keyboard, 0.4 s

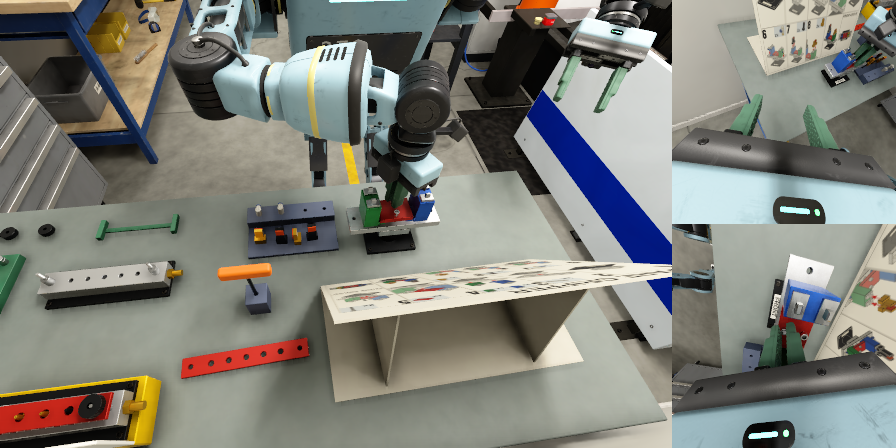R 117 460 377, -1 100 0, 56 0 -83, 9. L 444 337 508, -36 64 -68, -89 0 46, 58. Base. Camera 566, 2 82 57, 100 -2 0

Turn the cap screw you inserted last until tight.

R> e49 x8
